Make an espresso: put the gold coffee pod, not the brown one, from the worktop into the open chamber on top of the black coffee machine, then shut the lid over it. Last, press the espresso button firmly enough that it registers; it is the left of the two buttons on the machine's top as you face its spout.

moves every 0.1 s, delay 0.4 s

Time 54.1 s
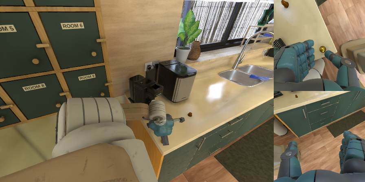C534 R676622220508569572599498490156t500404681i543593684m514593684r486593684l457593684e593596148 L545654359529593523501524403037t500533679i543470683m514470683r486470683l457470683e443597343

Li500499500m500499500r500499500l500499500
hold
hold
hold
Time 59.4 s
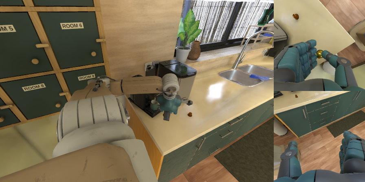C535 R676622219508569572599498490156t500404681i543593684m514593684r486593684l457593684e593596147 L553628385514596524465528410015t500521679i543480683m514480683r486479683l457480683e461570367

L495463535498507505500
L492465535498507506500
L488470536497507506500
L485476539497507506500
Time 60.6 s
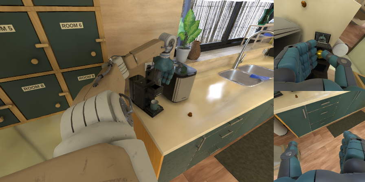C535 R675622219508569572599498490156t500404681i543593684m514593684r486593684l457593684e593596146 L545600427500600509437507423015t500521679i543480683m514480683r486479683l457480683e479555373

L498498498
L497501499
L495505500
L494508500
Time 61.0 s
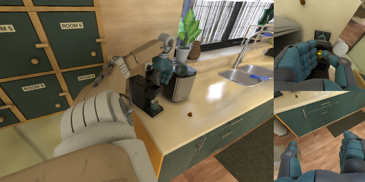C535 R675622219508569572599498490156t500404681i543593684m514593684r486593684l457593684e593596146 L544601428499600510436507424015t500521679i543480683m514480683r486479683l457480683e480555374

L494509499
L496507499
L498505498
L498503498
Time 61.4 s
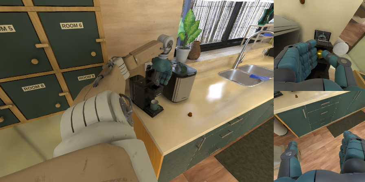C535 R675622219508569572599498490156t500404681i543593684m514593684r486593684l457593684e593596146 L543603429499600510436507423015t500521679i543480683m514480683r486479683l457480683e478556373

L498501498
L498500498t500496499i500502500m500502500r500502500l500502500
Lt500499500i500499500m500499500r500499500l500499500
Lt500501500
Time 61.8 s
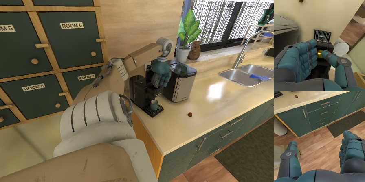C535 R675622219508569572599498490156t500404681i543593684m514593684r486593684l457593684e593596146 L542607429499600510436507423015t500521679i543480683m514480683r486479683l457480683e478557373

Lt500502500i500498500m500498500r500498500l500498500
Lt500503500i500498500m500498500r500498500l500498500
Lt500503500i500497500m500497500r500497500l500497500
Li500498500m500499500l500499500
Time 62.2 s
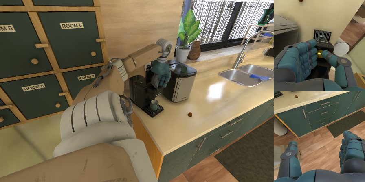C535 R675622219508569572599498490156t500404681i543593684m514593684r486593684l457593684e593596146 L542607429499600510436507423017t500522680i543478683m514478683r486478683l457478683e477557373

Lt500504500m500499500l500499500
Lm500499500l500499500
Li500499500
Lt500502500
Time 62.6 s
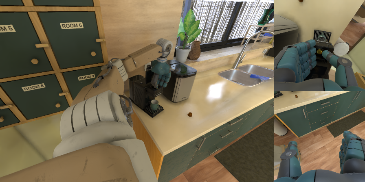C535 R675622219508569572599498490156t500404681i543593684m514593684r486593684l457593684e593596146 L542607429499600510436507423023t500524680i543476683m514476683r486476683l457476683e477557373

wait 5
L499497497
hold
L498498497
hold
L498498498
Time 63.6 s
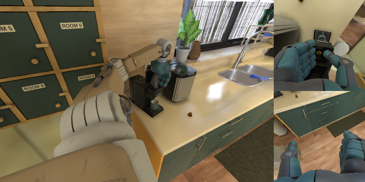C535 R675622219508569572599498490156t500404681i543593684m514593684r486593684l457593684e593596146 L542607429499600510436507423027t500528680i543475684m514475684r486475684l457475684e477557373

L499496498
L499490497
L499482495502500500500
L499469493504500500500
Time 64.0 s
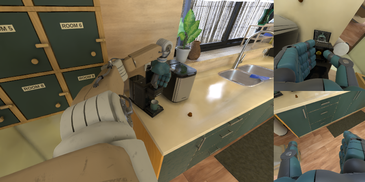C535 R675622219508569572599498490156t500404681i543593684m514593684r486593684l457593684e593596146 L542607429499600510436507424027t500528680i543475684m514475684r486475684l457475684e477557373

L497459491504500501500
L495451490505499501500
L492448490505498501500
L485449494505497502500
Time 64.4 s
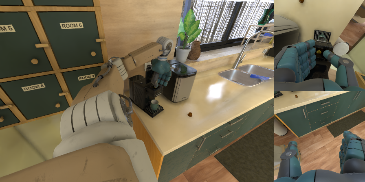C535 R675622219508569572599498490156t500404681i543593684m514593684r486593684l457593684e593596146 L543600428499599513436509424027t500528680i543475684m514475684r486475684l457475684e476553373

L478453500505496502500
L469464512505495502500
L461476522504495503500
L459485527503495503500
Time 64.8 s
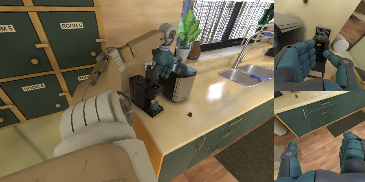C535 R675622219508569572599498490156t500404681i543593684m514593684r486593684l457593684e593596147 L541582425497598519437513423027t500528680i543475683m514475683r486475683l457475683e473540374

L460490528504495503500
L464494526504496502500
L468496523504497502500
L474500519503498502500
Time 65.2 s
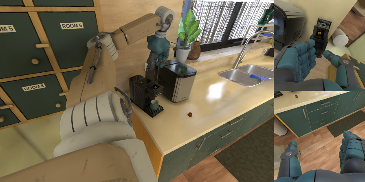C535 R675622219508568572599498490156t500404681i543593684m514593684r486593684l457593684e593596147 L528568433491596525442516420027t500528680i543475683m514475683r486475683l457475683e466528372

L480505516502499501500
L485512512
L488517508
L494519500
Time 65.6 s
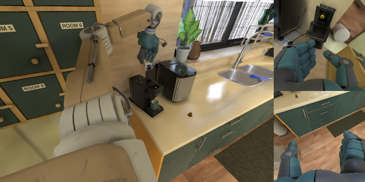C535 R676622219508569572599498490156t500404681i543593684m514593684r486593684l457593684e593596147 L513566447487595529446518417027t500528680i543475683m514475683r486475683l457475683e464523370

L499519493
L504515487
L507510483
L510505480
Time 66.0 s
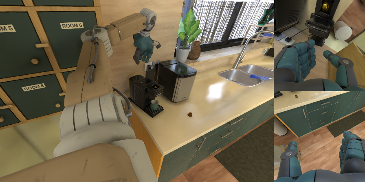C535 R676622219508569572599498490156t500404681i543593684m514593684r486593684l457593684e593596146 L509572451486595529447518417027t500528680i543475683m514475683r486475683l457475683e464526370

L510503478
L511502477
L512503475
L514508473
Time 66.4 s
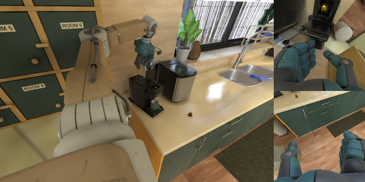C535 R676622219508569572599498490156t500404681i543593684m514593684r486593684l457593684e593596146 L513579447486594530447518417027t500528680i543475683m514475683r486475683l457475683e462524369

L514512473
L514516474
L512517476
L510520479
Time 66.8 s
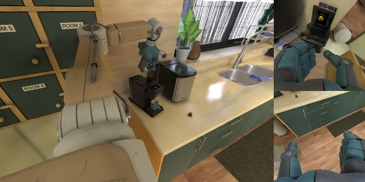C535 R676622219508569572599498490156t500404681i543593684m514593684r486593684l457593684e593596147 L520581439486594530447519417027t500528680i543475684m514475684r486475684l457475684e462523369

L508521483
L505521486
L503518490
L500515493
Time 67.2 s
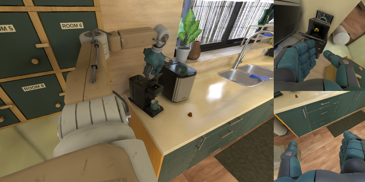C535 R676622219508569572599498490156t500404681i543593684m514593684r486593684l457593684e593596147 L527589429486594530447519417027t500528680i543475684m514475684r486475684l457475684e462531371

L499512495
L498510496
L498509497
L498508498
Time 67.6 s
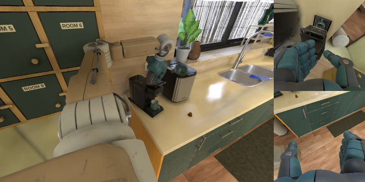C535 R676622219508569572599498490156t500404681i543593684m514593684r486593684l457593684e593596147 L530598425486594530447519417027t500528680i543475684m514475684r486475684l457475684e463540372

L498507498
L497509498
L498511498
hold
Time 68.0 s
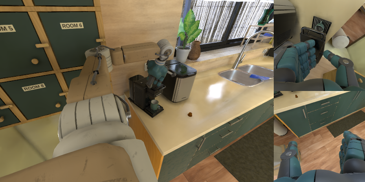C535 R676622219508569572599498490156t500404681i543593684m514593684r486593684l457593684e593596147 L531603424486594530447519417027t500528680i543475683m514475683r486475683l457475683e463544372

L498508499
Li500499501
hold
L497506498
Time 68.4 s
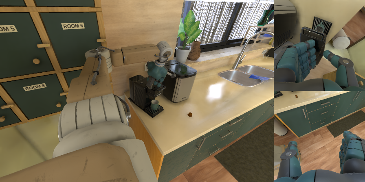C534 R676622220508568572599498490156t500404681i543593684m514593684r486593684l457593684e594596148 L531604425488594531447520417027t500528680i543475683m514475683r486475683l457475683e463545373

L496497498i500498502
L493486500499500503500
L482477508499497504500i500498501
L470474514499495504500i500499500
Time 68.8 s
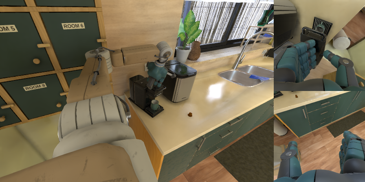C534 R676622220508568572599498490156t500404681i543593684m514593684r486593684l457593684e594596149 L532604425489594531447521417026t500528680i543476683m514476683r486476683l457476683e463544373

L460481518499493504500i500500499
L456490521499493504500i500500499
L457497524498492504500i500501500
L460501524498492504500i500499500
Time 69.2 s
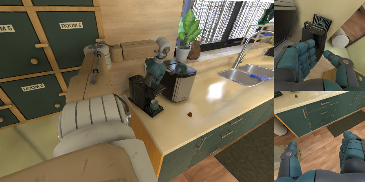C535 R675622219508569572599498490156t500404681i543593684m514593684r486593684l457593684e593596146 L525598428483594528450517415027t500528680i543475684m514475684r486475684l457475684e461536371

L469504519499494503500i500499500
L478502511500496503500i500499500
L488500503i500499500
Li500499500
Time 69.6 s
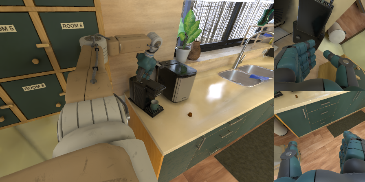C535 R676622219508569572599498490156t500404681i543593684m514593684r486593684l457593684e593596147 L508596440475594523459511409027t500528680i543475683m514475683r486475683l457475683e461533371

Li500499500
Li500499500
Li500499500
Li500499500
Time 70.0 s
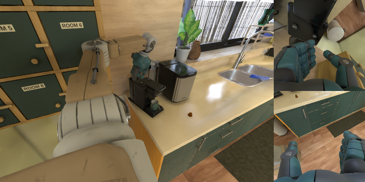C535 R676622219508569572599498490156t500404681i543593684m514593684r486593684l457593684e593596146 L503598443472594521462510408027t500528680i543475683m514475683r486475683l457475683e461536371

L497501497i500499500
L496508495i500499500
L495513495i500499500
L496512495i500499500
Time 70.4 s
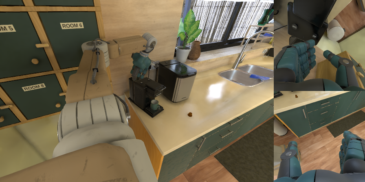C535 R676622219508569572599498490156t500404681i543593684m514593684r486593684l457593684e593596147 L503598443472594522462510408027t500528680i543475683m514475683r486475683l457475683e461536371

L497510496i500499500
L497507497i500499500
L498505497i500499500
L498504497i500499500
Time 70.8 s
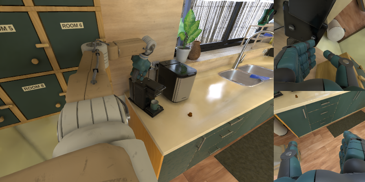C535 R676622219508569572599498490156t500404681i543593684m514593684r486593684l457593684e593596147 L502603443472593522462510408027t500528680i543475683m514475683r486475683l457475683e460538371

L498503497i500499500
Li500499500
hold
hold
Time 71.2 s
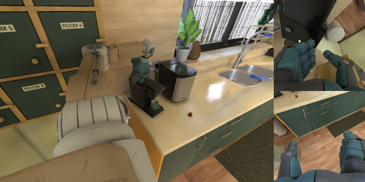C535 R676622219508569572599498490156t500404681i543593684m514593684r486593684l457593684e593596147 L502606443472593522462510408027t500528680i543475683m514475683r486475683l457475683e460540371

L498493497t500506500i500493500m500494500r500494500l500494500
L498483497t500512500i500486500m500488500r500488500l500488500
L501471495t500513500i500483500m500487500r500487500l500487500
L504463490i500489500
L511461484i500495500
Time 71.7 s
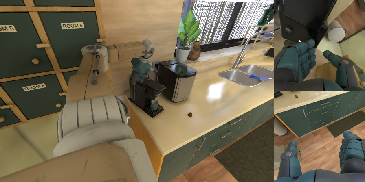C534 R676622219508569572599498490156t500404681i543593684m514593684r486593684l457593684e594596147 L502606443473594522462511408027t500528680i543475683m514475683r486475683l457475683e460540371

L516464481i500499500
L516474483t500502500
L512484486
L505493492
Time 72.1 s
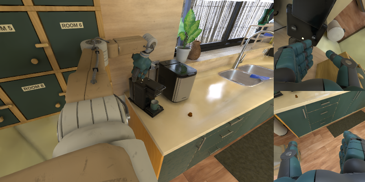C535 R676622219508569572599498490156t500404681i543593684m514593684r486593684l457593684e593596146 L506593440472594522462510408053t500540680i543461683m514461683r486461683l457461683e461531370

hold
L496499496
L496498496
hold
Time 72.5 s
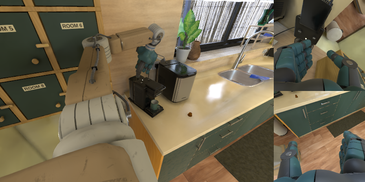C535 R676622219508569572599498490156t500404681i543593684m514593684r486593684l457593684e593596147 L512585436472593522462510408054t500541680i543461683m514461683r486461683l457461683e464533372

hold
hold
hold
hold
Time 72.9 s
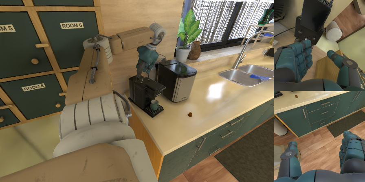C535 R676622219508569572599498490156t500404681i543593684m514593684r486593684l457593684e593596146 L512585435472593522462510408054t500541680i543461683m514461683r486461683l457461683e464533371

hold
hold
hold
hold
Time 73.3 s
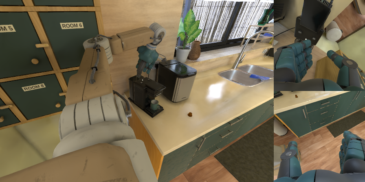C535 R676622219508569572599498490156t500404681i543593684m514593684r486593684l457593684e593596147 L512585435472594522462510408054t500541680i543461683m514461683r486461683l457461683e464533371

hold
hold
hold
hold
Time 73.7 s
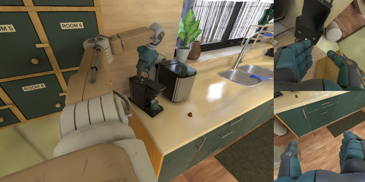C535 R676622219508569572599498490156t500404681i543593684m514593684r486593684l457593684e593596147 L512585435472594522462510408054t500541680i543461683m514461683r486461683l457461683e464533371

done
